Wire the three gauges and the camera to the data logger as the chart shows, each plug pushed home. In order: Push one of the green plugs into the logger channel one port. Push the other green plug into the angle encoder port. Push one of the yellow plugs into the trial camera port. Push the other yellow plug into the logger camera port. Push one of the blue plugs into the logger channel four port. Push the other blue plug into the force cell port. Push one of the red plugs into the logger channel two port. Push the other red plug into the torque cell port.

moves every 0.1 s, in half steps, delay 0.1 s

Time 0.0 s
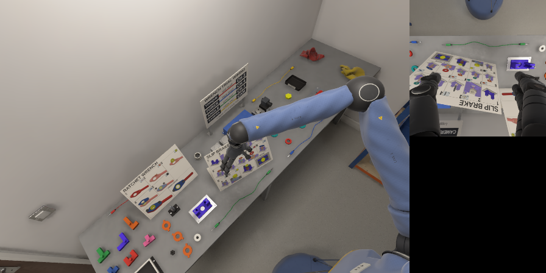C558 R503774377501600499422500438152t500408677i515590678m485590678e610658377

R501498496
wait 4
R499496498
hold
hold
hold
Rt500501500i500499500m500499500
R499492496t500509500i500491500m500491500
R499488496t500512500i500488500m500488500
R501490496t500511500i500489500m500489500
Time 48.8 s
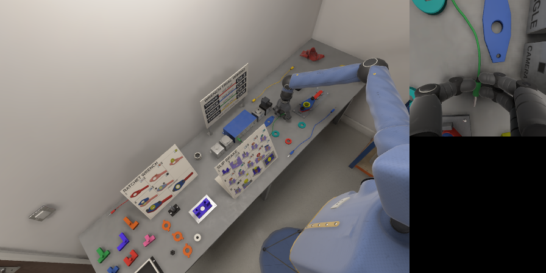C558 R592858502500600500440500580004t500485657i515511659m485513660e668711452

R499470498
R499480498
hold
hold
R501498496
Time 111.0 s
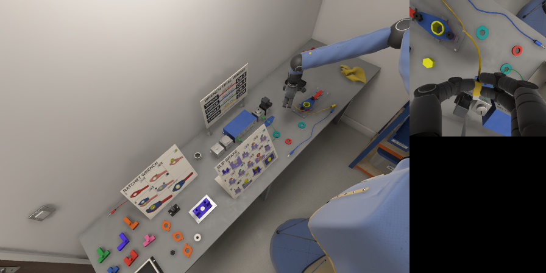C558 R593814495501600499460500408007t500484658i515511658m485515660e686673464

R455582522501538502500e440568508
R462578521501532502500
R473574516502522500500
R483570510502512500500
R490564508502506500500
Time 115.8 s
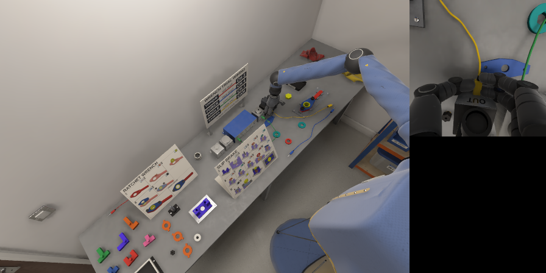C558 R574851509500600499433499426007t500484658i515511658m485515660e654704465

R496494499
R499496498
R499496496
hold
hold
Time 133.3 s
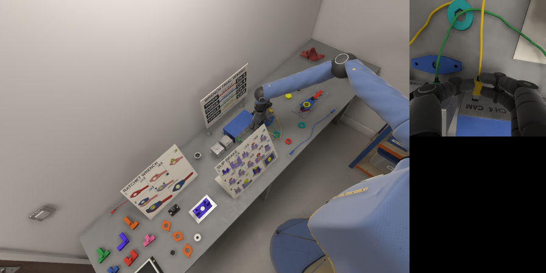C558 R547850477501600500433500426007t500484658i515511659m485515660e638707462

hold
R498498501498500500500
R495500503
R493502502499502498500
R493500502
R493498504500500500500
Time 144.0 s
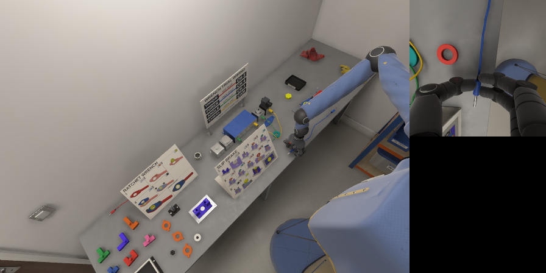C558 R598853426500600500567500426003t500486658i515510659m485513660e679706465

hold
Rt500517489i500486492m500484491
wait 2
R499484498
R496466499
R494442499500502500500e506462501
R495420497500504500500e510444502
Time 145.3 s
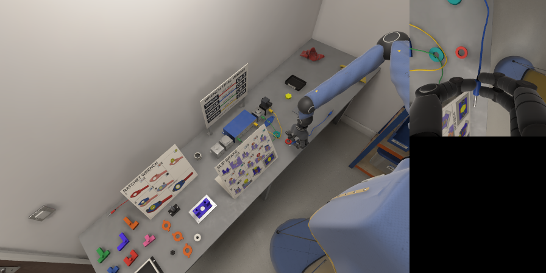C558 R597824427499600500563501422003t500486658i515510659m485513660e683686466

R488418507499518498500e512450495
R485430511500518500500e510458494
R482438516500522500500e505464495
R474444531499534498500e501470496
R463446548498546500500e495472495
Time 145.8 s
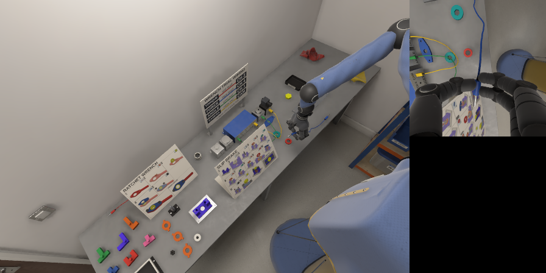C558 R592801431500600500545500411003t500486658i515510659m485513660e684670464

R463468550500546500500e490494500
R465488549502542500500e485508502
R470508546500538500500e485514502
R467514548502538500500
R457522557504546499500
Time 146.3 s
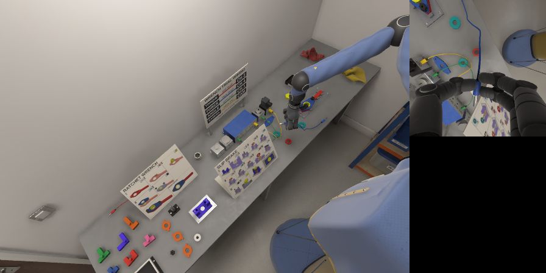C558 R584797444500600499509499400003t500486658i515510659m485513660e681669464

R447534563506554500500
R441544562508554500500
R441550555511550499500e433538504
R440554551511546497500e421538501
R439556545512542495500
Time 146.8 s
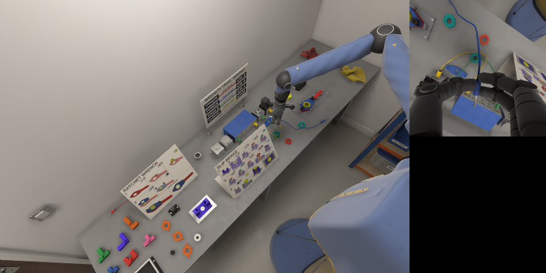C558 R570808462503600504462504408003t500486658i515510659m485513660e666678466

R442558533514536495500
R447560524514532493500
R453558507513522491500
R456558493513512491500
R460556486513508491500e411538476
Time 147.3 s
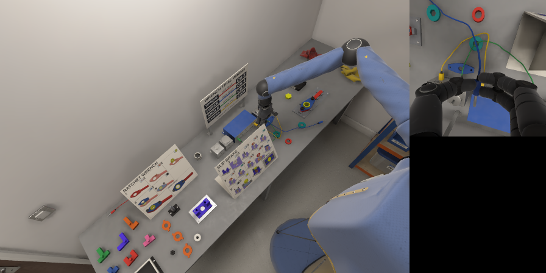C558 R555824471512599511435516426003t500486658i515510659m485513660e641690463

R464554481511504490500
R468552478508502492500
R477556478508500494500
R482554481505498495500
R488554481503498495500
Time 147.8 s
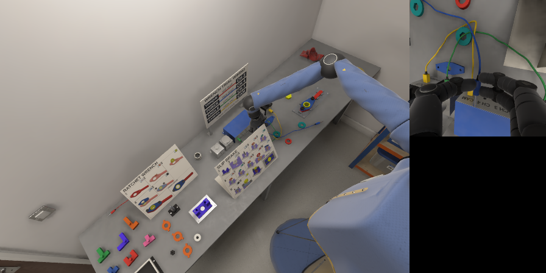C558 R546840467521596518434527430003t500486658i515510659m485513660e620701456

R490544483
R493530486502498499500
R496512493
hold
hold
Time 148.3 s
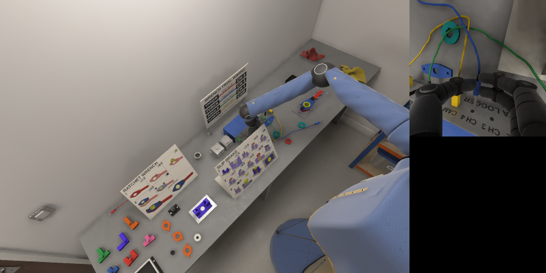C558 R544851464524595520435531430003t500486658i515510659m485513660e614709453

hold
hold
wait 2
R498496501499502498500
R494494507495502495500
R492494508495502495500
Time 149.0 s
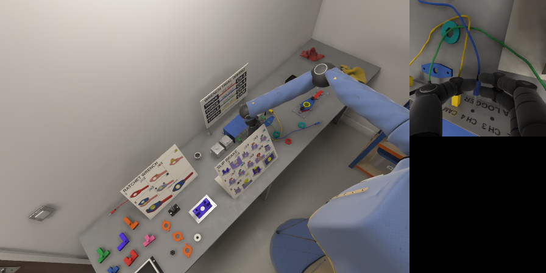C558 R543851464524595519435531430003t500486658i515510659m485513660e613710452

R492494506497502497500
R495496503
hold
hold
hold
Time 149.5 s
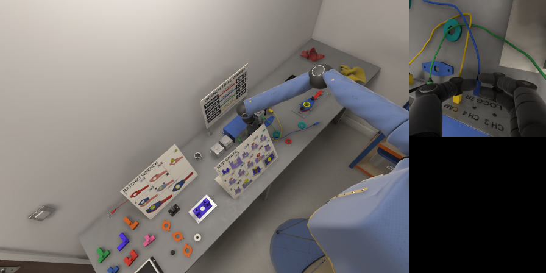C558 R542850466527595516435530430003t500486658i515510659m485513660e611710451

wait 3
R498498500
R495500503
R495502505
R495500505
R493496504
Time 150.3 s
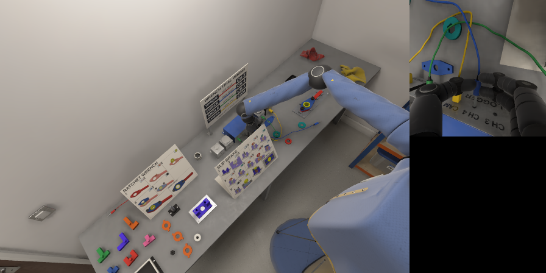C558 R541851467527595516435530430003t500486658i515510659m485513660e610711451

R491492504
R490494506
R490496508
hold
hold
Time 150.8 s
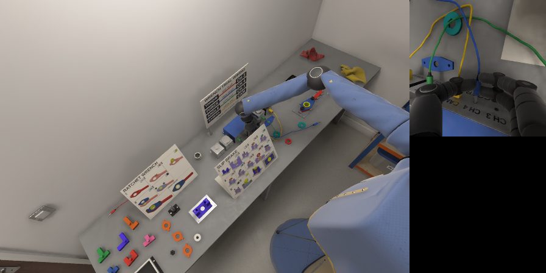C558 R539851469527595516435530430003t500486658i515510659m485513660e608711450

hold
R493494504
R487494509e478500490
R485494511
R485494511502500500500
R486494513509496506500
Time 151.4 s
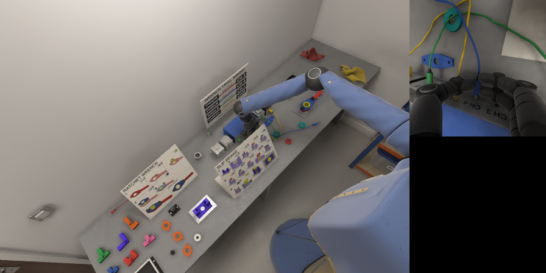C558 R538851471527595516435530430003t500486658i515510659m485513660e606711449

R486494513516494512500
R489494510514496512500
R489494510510498511500
R487494511
R484494513503498503500
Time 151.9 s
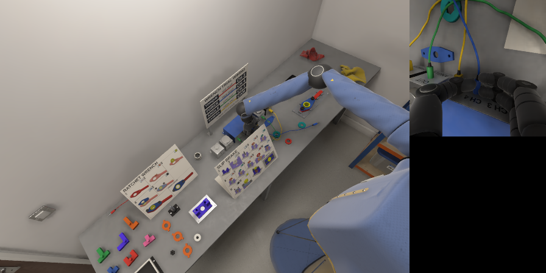C558 R536851473519595525435531431003t500485659i515510659m485512660e609709451

R484494515
hold
hold
R486494513505498505500
R486494513508496508500
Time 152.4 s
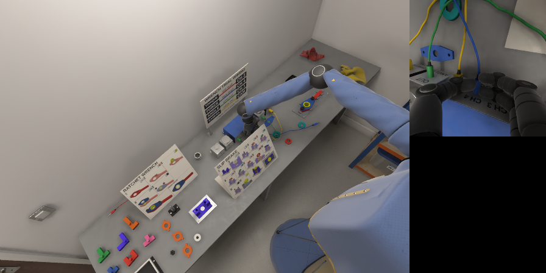C558 R536851473518595526435531430003t500485659i515510659m485512660e609709451

R486494513507496506500
hold
hold
R490494506501500502500
R496494501
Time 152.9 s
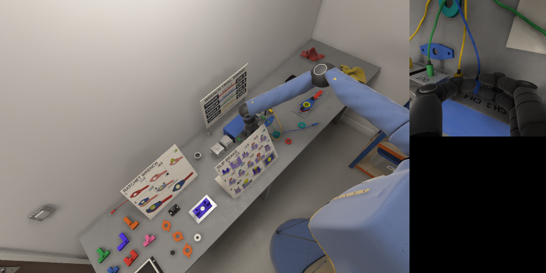C558 R536851473515594529436532430003t500485659i515510659m485512660e612708452

R499494498
R499494496
R499494496
hold
hold
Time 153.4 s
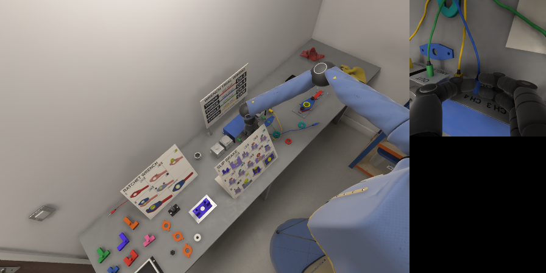C558 R536851473514594530436532430003t500485659i515510659m485512661e613708453

Rt500516489i500488494m500486492
Rt500507495i500497498m500495496
Rt500496499i500507501m500506499
Rt500492500i500511501m500509499
Rt500491500i500512502m500510500
Ri500508501m500509501
Rt500498500i500503500m500506500
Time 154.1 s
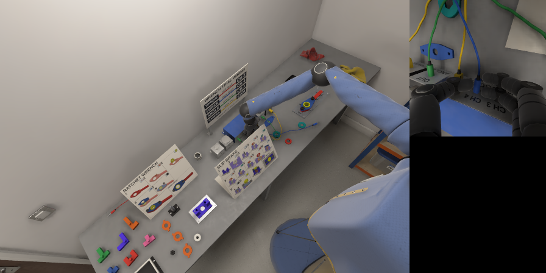C558 R536850473514594530436532430020t500478659i515521660m485520660e613708453

Rm500504500
R501490496i500499500
R503480495m500499500
R503460495494500500500m500497500
R505436497483500502500e531460516
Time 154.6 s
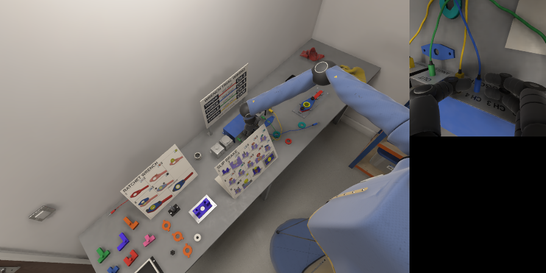C558 R536848472514595529436531430024t500477658i515522660m485525660e615705454

R522420501476508506500
R548414508472522512500
R571422512476534515500m500499500e614454539
R585428515482544516500
R593442509486552515500e624440525
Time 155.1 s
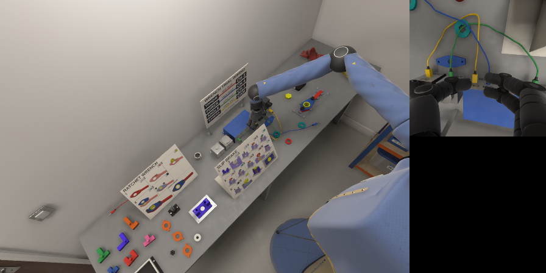C558 R546829474508599510424513436022t500477658i515521660m485522660e635693462

R605456508490560514500e629448518
R610470505494564509500
R617490503495570503500
R615500502498570501500e615518500
R613500502498570500500
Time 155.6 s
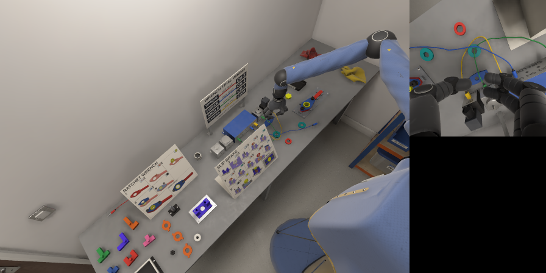C558 R574819476500600501401500488022t500477658i515521660m485522660e672686466

R614498500498570500500
R614500498500568500500
R616502498500568500500
R614504500498570500500
R609512501498566500500
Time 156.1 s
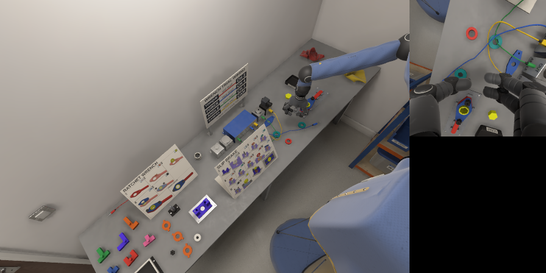C558 R607820476500600501415499553022t500477658i515521660m485522660e705690462

R605526502500560498500
R595544499500552498500
R583560498500544500500
R571568497500536500500e549530477
R558566498500526500500
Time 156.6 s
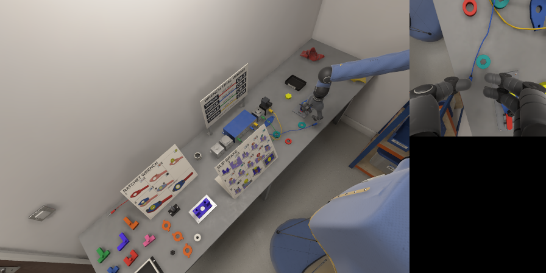C558 R636832477500600500458500591022t500477658i515521660m485522660e731700453

R542552498500518500500
R530534497500514500500
R515516498502508500500
R505504495
R501498496
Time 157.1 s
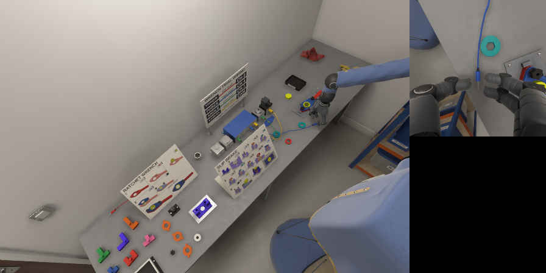C558 R645844477500600500472500596022t500477658i515521660m485522660e736704450

hold
hold
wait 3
R499510498500498498500
R499528498500494498500
R499546498500492500500
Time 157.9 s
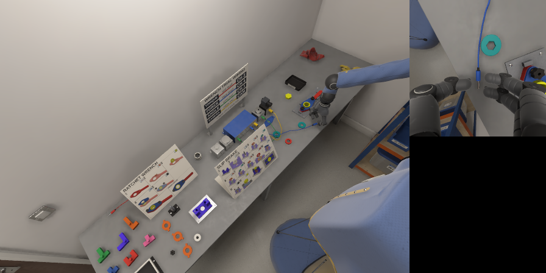C558 R645845477501600500471500596022t500477658i515521660m485522660e735704451

R500556498500492500500e484526504
R501552496500494500500e484522504
R501538496502496500500e491516502
R499526496
R500518498
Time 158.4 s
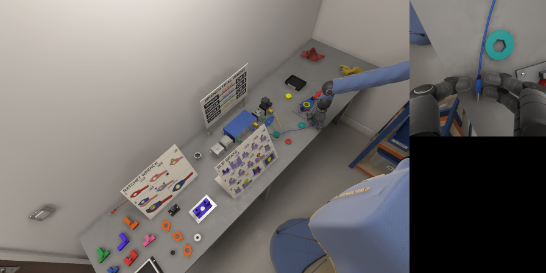C558 R645859477501600500464501593022t500477658i515521660m485522660e730711452

hold
hold
R501502496i500501501
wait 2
R502500499t500504501i500496501m500496501
R504498499
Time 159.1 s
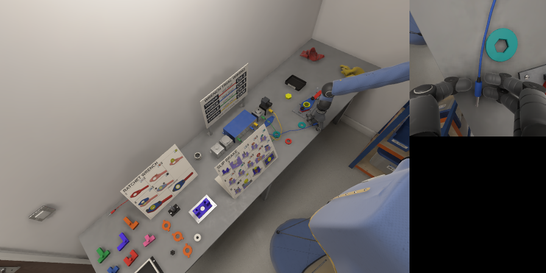C558 R645861477501600500465500593021t500477658i515521659m485521660e730711452

Rt500504501i500496501m500495501
R501502496t500504500i500495500m500495500
Ri500495500m500495500
Rt500503500i500495500m500495500
Rt500498500i500495500m500501500
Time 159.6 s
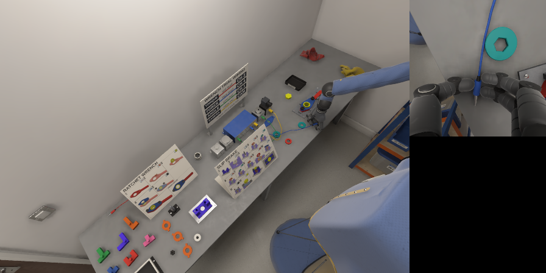C558 R645861477501600500465500594010t500483658i515515660m485515660e730711452

Rt500499500i500501500m500499500
Rt500506497i500495498m500494497
Rt500514493i500491495m500488494
Rt500518490i500486493m500485492
hold
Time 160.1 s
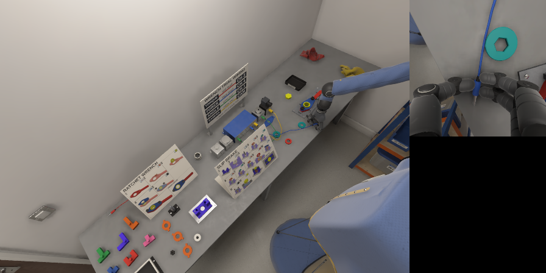C558 R645861477501600500465500594005t500484657i515512659m485513659e730711452

R501494494m500485492
R501488496i500487493
R500478498t500516490
R499472496t500517490i500486493
R499470496
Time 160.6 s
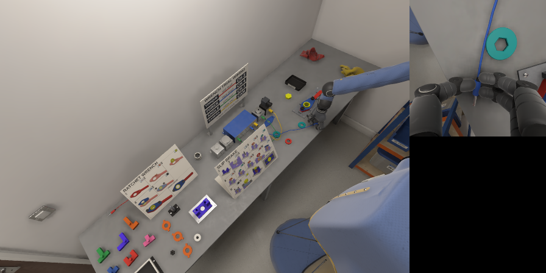C558 R646859477501600500465500594004t500485658i515511659m485512659e731710452

R499470498
hold
R499492498
hold
hold
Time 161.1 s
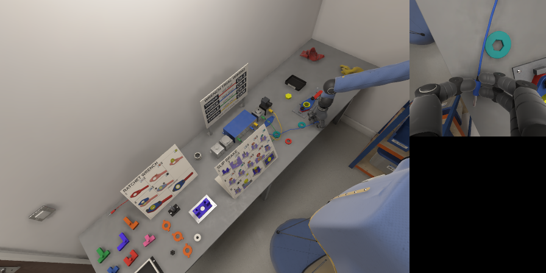C558 R646854477501600500465500594004t500485658i515511660m485513660e733708451

R494486499
R488470497500498500500
R481444495500496500500e499474504
R473422493500494500500e497466505
R460408494500490500500e487462509
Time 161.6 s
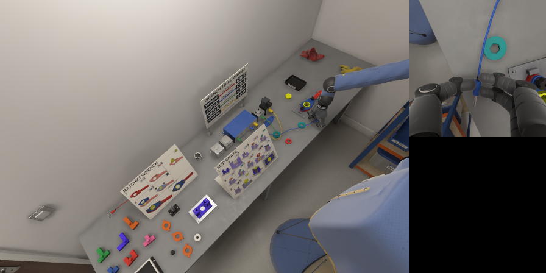C558 R643847477500600500463500593004t500485658i515510659m485513660e733705451

R452404494498484500500t500517489i500486492m500484492e478460513
R439406497499474498500e465464518
R426410498499466498500
R414416499498458500500e437460528
R407422499500452500500e427456527
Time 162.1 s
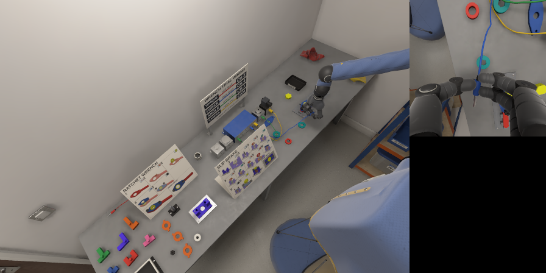C558 R629823477500600501445500584003t500486658i515510659m485513660e726694455

R405420501500450498500
R405424499500450498500
R400432497500448500500
R398440497498448500500e409460518
R392454496500446500500e391436514
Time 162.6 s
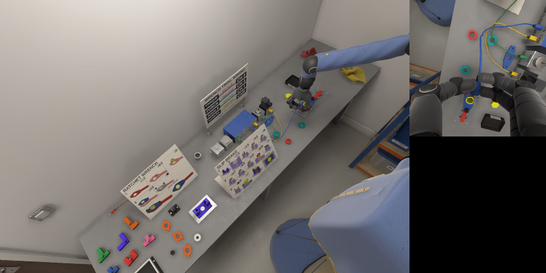C558 R603803477500600501413500549003t500486658i515510659m485513660e704683462

R388464493500446500500e384446510
R387476490500448500500e387470507
R387490490500450500500e392488504
R389496491502450500500e391496499
R387498488502450500500e390498495
